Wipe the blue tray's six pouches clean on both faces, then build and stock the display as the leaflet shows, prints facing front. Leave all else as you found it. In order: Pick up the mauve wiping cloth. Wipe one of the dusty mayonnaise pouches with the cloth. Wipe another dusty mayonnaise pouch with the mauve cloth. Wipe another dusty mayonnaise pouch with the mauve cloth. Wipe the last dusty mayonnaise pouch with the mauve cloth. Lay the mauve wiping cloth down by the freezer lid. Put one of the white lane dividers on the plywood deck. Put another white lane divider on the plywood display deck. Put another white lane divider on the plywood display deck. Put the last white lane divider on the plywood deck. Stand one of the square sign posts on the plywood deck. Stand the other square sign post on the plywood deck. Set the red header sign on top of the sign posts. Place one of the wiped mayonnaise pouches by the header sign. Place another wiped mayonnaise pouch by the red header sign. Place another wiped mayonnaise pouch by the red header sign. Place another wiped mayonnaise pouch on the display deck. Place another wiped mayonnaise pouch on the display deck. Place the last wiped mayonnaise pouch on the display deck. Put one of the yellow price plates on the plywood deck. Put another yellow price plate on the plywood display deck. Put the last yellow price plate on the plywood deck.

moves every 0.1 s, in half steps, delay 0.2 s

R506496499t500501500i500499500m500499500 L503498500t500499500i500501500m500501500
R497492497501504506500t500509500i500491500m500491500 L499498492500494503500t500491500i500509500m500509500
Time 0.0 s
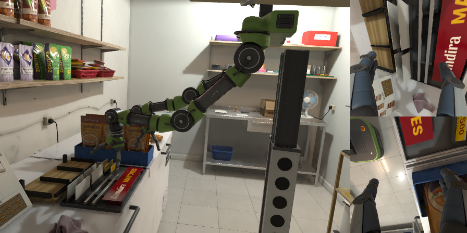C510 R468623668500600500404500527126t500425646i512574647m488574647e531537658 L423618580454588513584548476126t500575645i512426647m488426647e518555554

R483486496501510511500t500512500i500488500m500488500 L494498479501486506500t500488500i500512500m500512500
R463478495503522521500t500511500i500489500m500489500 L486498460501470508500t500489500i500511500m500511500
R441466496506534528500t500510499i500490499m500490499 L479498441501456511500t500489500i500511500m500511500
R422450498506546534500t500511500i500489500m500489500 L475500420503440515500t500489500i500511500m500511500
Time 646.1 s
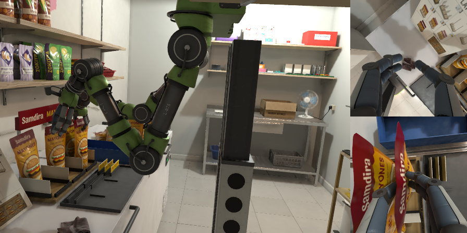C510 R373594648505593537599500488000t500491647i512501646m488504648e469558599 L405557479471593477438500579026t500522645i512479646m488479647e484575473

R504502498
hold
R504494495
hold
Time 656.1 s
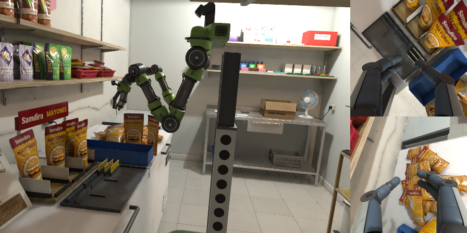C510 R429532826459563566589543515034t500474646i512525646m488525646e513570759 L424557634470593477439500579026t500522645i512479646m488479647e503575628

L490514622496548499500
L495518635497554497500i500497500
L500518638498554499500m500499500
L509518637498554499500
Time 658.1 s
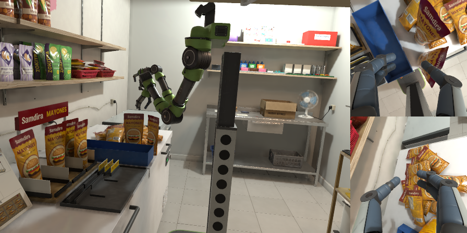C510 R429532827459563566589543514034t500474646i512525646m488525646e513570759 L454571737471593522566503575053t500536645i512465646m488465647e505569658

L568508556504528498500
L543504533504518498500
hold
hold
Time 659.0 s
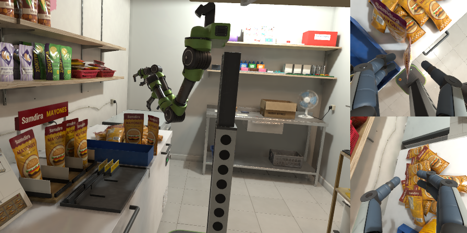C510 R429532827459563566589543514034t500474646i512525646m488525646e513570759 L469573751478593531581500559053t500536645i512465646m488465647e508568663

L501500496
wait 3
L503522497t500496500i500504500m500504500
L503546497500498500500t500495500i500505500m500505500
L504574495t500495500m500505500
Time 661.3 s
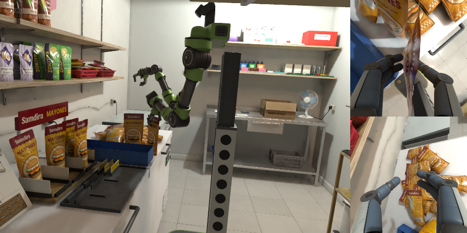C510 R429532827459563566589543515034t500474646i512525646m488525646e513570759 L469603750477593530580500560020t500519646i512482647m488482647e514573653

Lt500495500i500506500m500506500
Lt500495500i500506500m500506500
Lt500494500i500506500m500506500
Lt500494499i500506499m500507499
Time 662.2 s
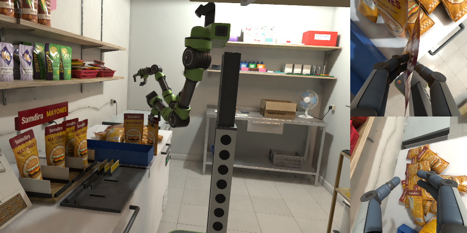C510 R429532827459563566589543515034t500474646i512525646m488525646e513570759 L469603750477593530580500560000t500510647i512494648m488493648e514573653

Lt500480491i500514493m500514492
Lt500476487i500518491m500518490
hold
hold
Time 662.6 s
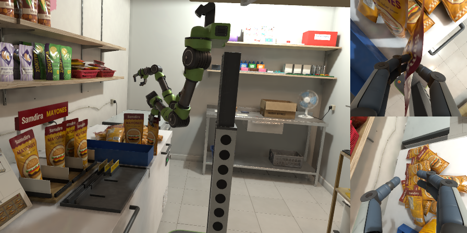C510 R429532827459563566589543515034t500474646i512525646m488525646e513570759 L469603750477593529580500560000t500508646i512494648m488494648e514573653

Lt500480489
hold
Lm500520490
hold
L501496498
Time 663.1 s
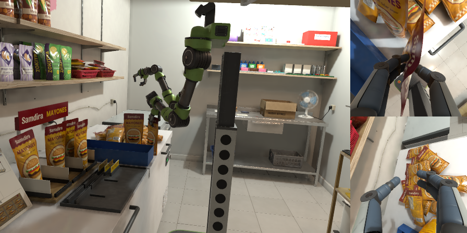C510 R429532827459563566589543515034t500474646i512525646m488525646e513570759 L469603750477593529580500560000t500505644i512493648m488492649e514573653

L501478498
L501456498
L501426498
L501398498
L503374497
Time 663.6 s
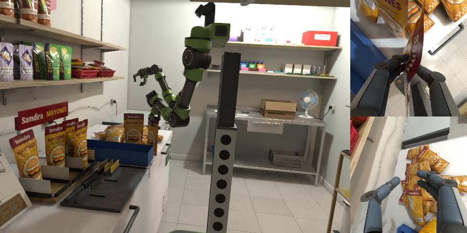C510 R429532827459563566589543514034t500474646i512525646m488525646e513570759 L469601750478593529580500560000t500505644i512492649m488492649e513573654

L504370495
L504372495
L504378495
L503394497
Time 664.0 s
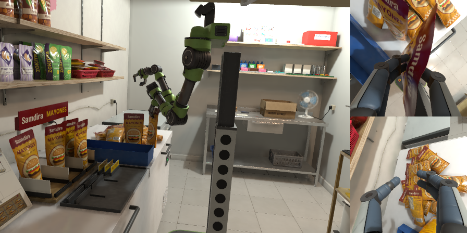C510 R429532827459563566589543515034t500474646i512525646m488525646e513570759 L469579750477593530580500560000t500506645i512493648m488493648e510570660

L503414497
L505444497
hold
L504484495
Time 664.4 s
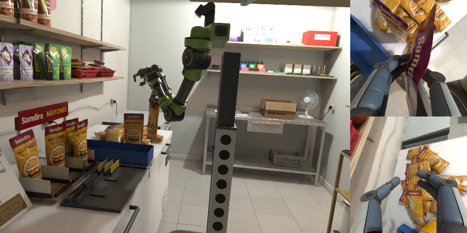C510 R429532827459563566589543514034t500474646i512525646m488525646e513570759 L469566750477593530580500560000t500507645i512494648m488494648e506566666

L504490495
hold
hold
hold
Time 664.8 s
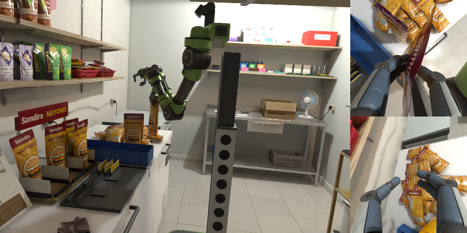C510 R429532827459563566589543515034t500474646i512525646m488525646e513570759 L469564750477593529580500560000t500506645i512495648m488493648e506566666

hold
L501492493500498500500
L497492487500494500500
L490492481500486500500
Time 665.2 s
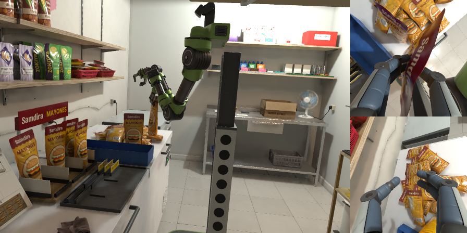C510 R429532827459563566589543514034t500474646i512525646m488525646e513570759 L469564750477593529580500560000t500507645i512495647m488493648e506566666

L485492474500480500500
L475492464502470501500
L467492455502464501500
L459492443502456501500
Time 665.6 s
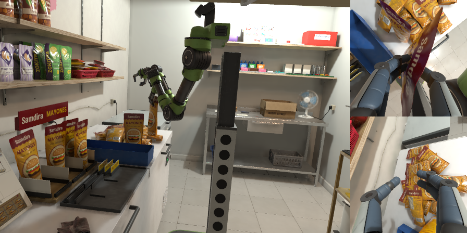C510 R429532827459563566589543514034t500474646i512525646m488525646e513570759 L467564748475593527575501567000t500507645i512495648m488493648e506567664

L452492429500450500500
L445492419502444501500
L441492408500440500500
L439492398502440501500
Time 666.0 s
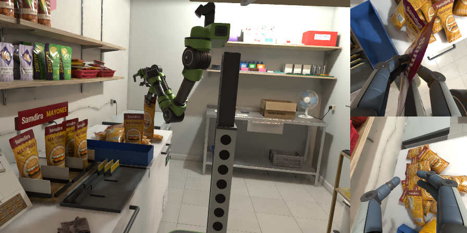C510 R429532827459563566589543515034t500474646i512525646m488525646e513570759 L459564739469593520555500583000t500507645i512494648m488493648e506569659

L437490391499440502500
L438492384499442502500
L439492379499444502500
L438492377502446501500
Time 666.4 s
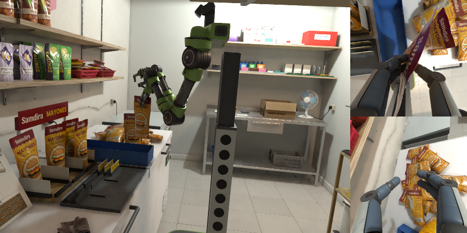C510 R429532827459563566589543515034t500474646i512525646m488525646e513570759 L448564722464593509524500597000t500506645i512493648m488493648e507572652

L439492372502448501500
L441492371499448502500
L443490370499448502500
L446492370499450502500
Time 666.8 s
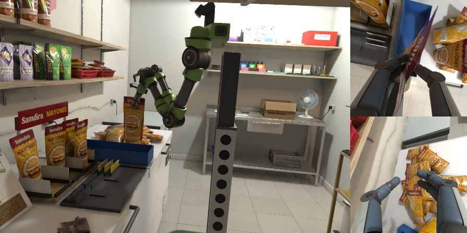C510 R429532827459563566589543515034t500474646i512525646m488525646e513570759 L437564701463593498493500600000t500506644i512493648m488493648e507574646

L448490369499450502500
L450492368499450502500
L453492365499450502500
L456492365499452502500
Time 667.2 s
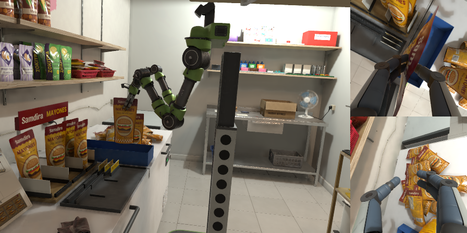C510 R429532827459563566589543515034t500474646i512525646m488525646e513570759 L426564677466593485461500592000t500506644i512493648m488493648e505574640

L456492365499452502500
L459492365499452502500
L459492365499452502500
L459492365499452502500
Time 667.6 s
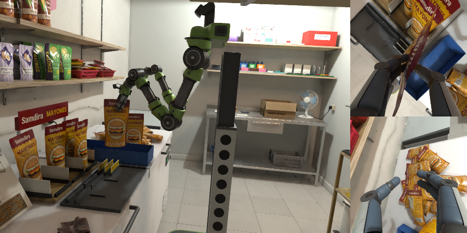C510 R429532827459563566589543515034t500474646i512525646m488525646e513570759 L419564657470593477440500580000t500506644i512493648m488493648e503574635

L457490366499452502500
L452492370500452503500
L444492376499454502500
L435494387499458502500
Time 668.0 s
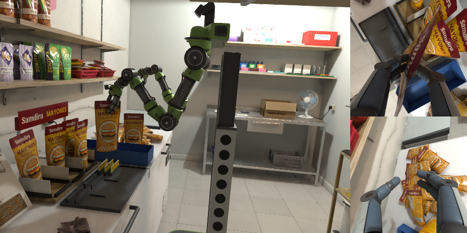C510 R429532826459563566589543515034t500474646i512525646m488525646e513570759 L411564634478593470420501560000t500506644i512493648m488493648e498573630

L428494399499462502500
L418496417499466502500
L410498433499470502500
L403502454499476502500
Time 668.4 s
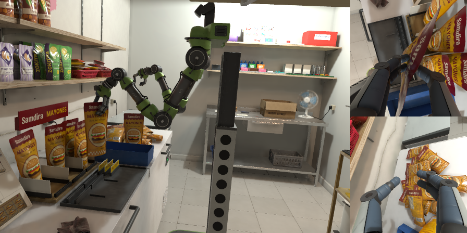C510 R429532826459563566589543515034t500474646i512525646m488525646e513570759 L398565614487593465407501537000t500506644i512493648m488493648e488568626

L400510470500482503500
L406520485500488503500
L416530495500492503500
L428542503
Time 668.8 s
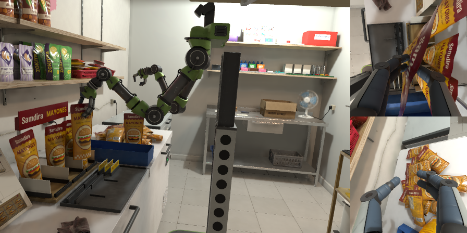C510 R429532826459563566589543515034t500474646i512525646m488525646e513570759 L383567607491593464403501526000t500506645i512494648m488493648e477561624

L442548507
L460552508
L474552507499500502500
L488548505
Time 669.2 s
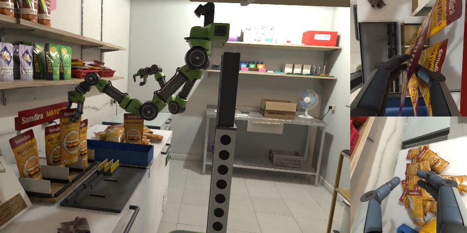C510 R429532826459563566589543515034t500474646i512525646m488525646e513570759 L371575606492593464403501523000t500506645i512494648m488493648e472558624

L496540505
L502528504500500503500
L503518503
L503518503
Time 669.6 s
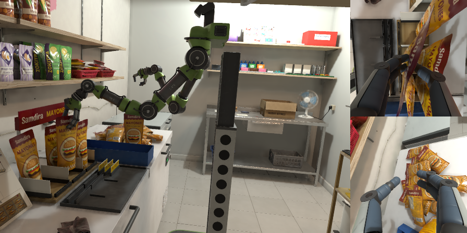C510 R429532826459563566589543515034t500474646i512525646m488525646e513570759 L368585607493593463403501522000t500506645i512494648m488493648e473558625

L504522501
L504528501
L504528501499500502500
L504518501
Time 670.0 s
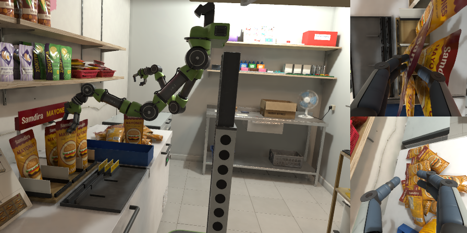C510 R429532826459563566589543515034t500474646i512525646m488525646e513570759 L368589607492593464403500522000t500506645i512494648m488493648e474559625

hold
hold
hold
hold
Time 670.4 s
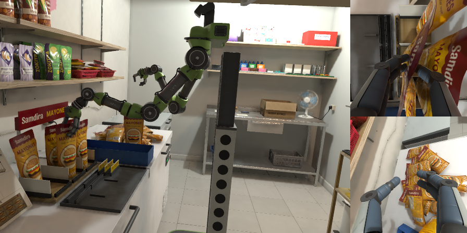C510 R429532826459563566589543515034t500474646i512525646m488525646e513570759 L368594607492593463403500522000t500506645i512494648m488493648e475560625

hold
L505488504
hold
L505488504
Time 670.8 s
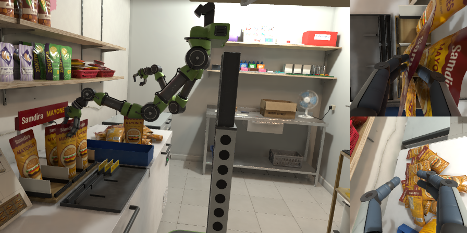C510 R429532826459563566589543515034t500474646i512525646m488525646e513570759 L368594607492593463403500522000t500506645i512494648m488493648e475560625

hold
hold
hold
L504496501m500519490
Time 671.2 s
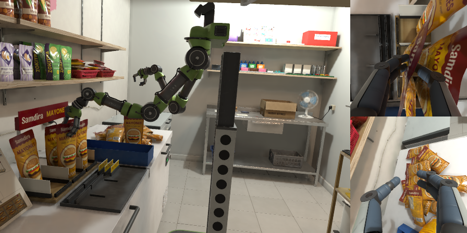C510 R429532826459563566589543515034t500474646i512525646m488525646e513570759 L368593607492593463403500522000t500506645i512494648m488493648e475560625

Lt500488493i500511493m500512493
Lt500505499i500495497m500496497
Lt500518500i500485498m500485498
Lt500520501i500482499m500482499
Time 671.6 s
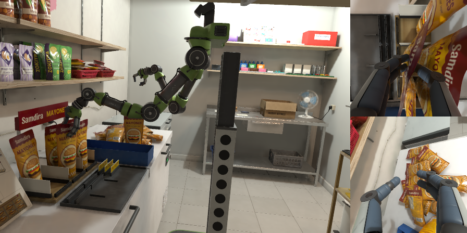C510 R429532826459563566589543515034t500474646i512525646m488525646e513570759 L368594607492593463403500522000t500508645i512493647m488493647e475560625

Lt500517501i500483501m500482500
Lt500507500i500491500m500491500
Lt500501500i500497500m500497500
hold
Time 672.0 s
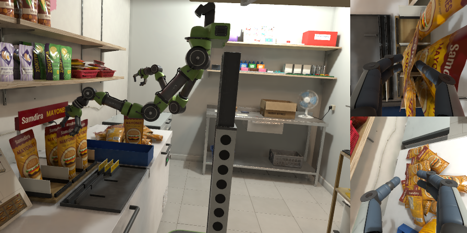C510 R430532827459563566589543514034t500474646i512525646m488525646e513570759 L368592608491592463403500522034t500527645i512476646m488476646e475560625

L501500498
hold
hold
hold
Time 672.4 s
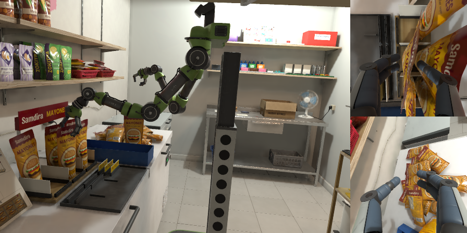C510 R429532826459563566589543515034t500474646i512525646m488525646e513570759 L368593608491593463403500522034t500526645i512475646m488474646e475560625

hold
hold
hold
hold
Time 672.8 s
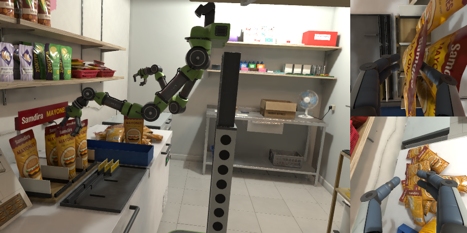C510 R429532827459563566589543515034t500474646i512525646m488525646e513570759 L368593608491593463403500522034t500526645i512475646m488474646e475560625

L503500497
hold
hold
hold
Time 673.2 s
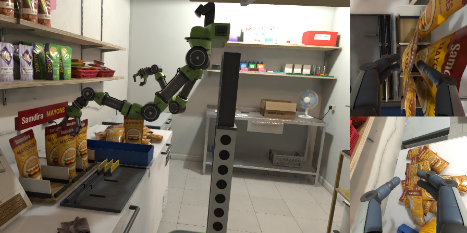C510 R429532827459563566589543515034t500474646i512525646m488525646e513570759 L368593608491593463403500522034t500526645i512475646m488474646e475560625

hold
hold
hold
hold
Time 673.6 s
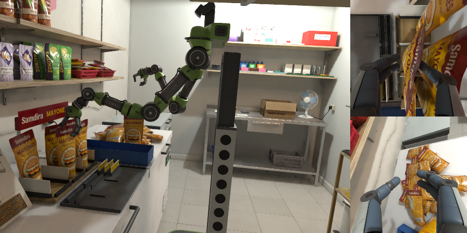C510 R429532827459563566589543515034t500474646i512525646m488525646e513570759 L368593607491593463403500522034t500526645i512475646m488474646e475560625

L503494500
L503472505
L504444511
L506414515
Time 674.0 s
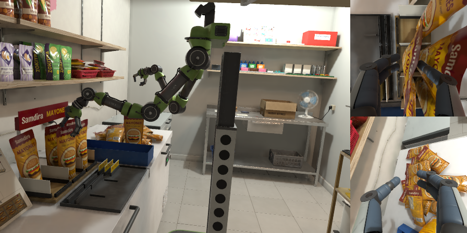C510 R429532827459563566589543515034t500474646i512525646m488525646e513570759 L368593607491593463403500522034t500526645i512475646m488474646e475560625

L508396519t500505500i500495500m500496500
L507388526500502500500t500510500i500490500m500491500
L505392538500504500500
L501420571501512498500
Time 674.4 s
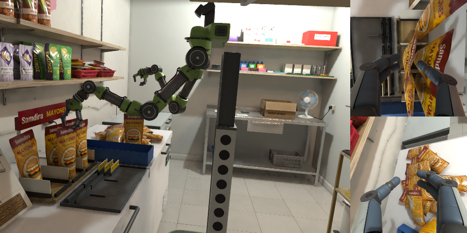C510 R429532826459563566589543515034t500474646i512525646m488525646e513570759 L369579610491592463403500523038t500528645i512473646m488473646e472557626

L497454604501520498500
L495482628500528497500
L496496640498530499500
L501502643500532500500
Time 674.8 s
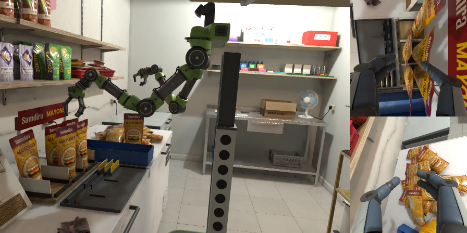C510 R429532826459563566589543515034t500474646i512525646m488525646e513570759 L368567623489593464405500530053t500536645i512465646m488466646e468554632

L507504643500532500500
L512504642500532500500
L516504640500532500500
L522504640500532500500
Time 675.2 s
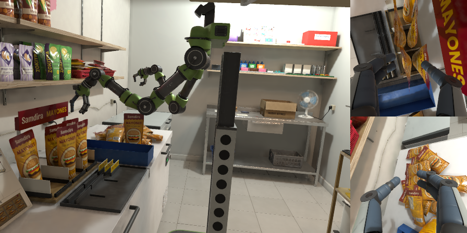C510 R429532827459563566589543514034t500474646i512525646m488525646e513570759 L368567647483592466412501547053t500536645i512465646m488466646e469554641

L528506639501532498500
L533506639501530498500
L536506639503530500500
L543504637502530501500
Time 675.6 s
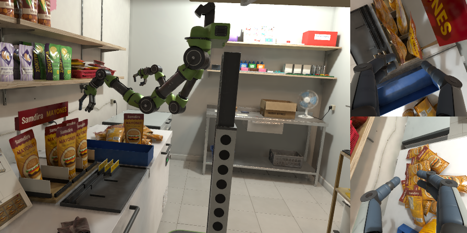C510 R429532827459563566589543514034t500474646i512525646m488525646e513570759 L371568671477592469422501562053t500536645i512465646m488466646e472553650

L547504635502532501500
L552504631500532500500
L557506630501530498500
L562504629501530498500
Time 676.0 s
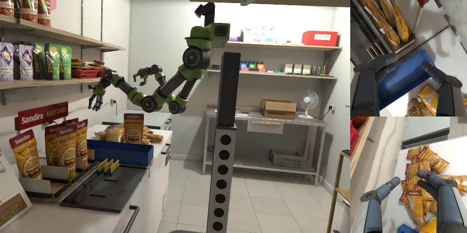C510 R429532827459563566589543514034t500474646i512525646m488525646e513570759 L378570694472592474434501575053t500536645i512465646m488466646e475553658

L566504627503530500500
L572504624502530501500
L574504621502530501500
L579504617500530500500
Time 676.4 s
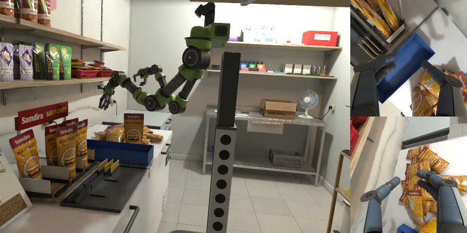C510 R429532827459563566589543514034t500474646i512525646m488525646e513570759 L388571716468593479448501585053t500536645i512465646m488466646e480552666

L584504616501530498500
L589504612501530498500
L591504609503530500500
L596504607502530501500
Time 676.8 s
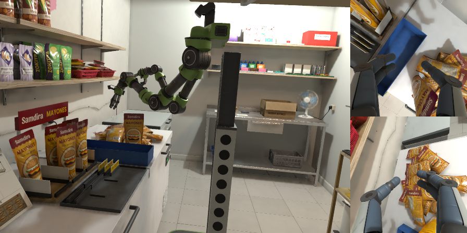C510 R429532827459563566589543514034t500474646i512525646m488525646e513570759 L401572737465593485464501593053t500536645i512465646m488466646e485552673

L599504603502530501500
L603504598500530500500
L603502592501528498500
L589502578501524498500
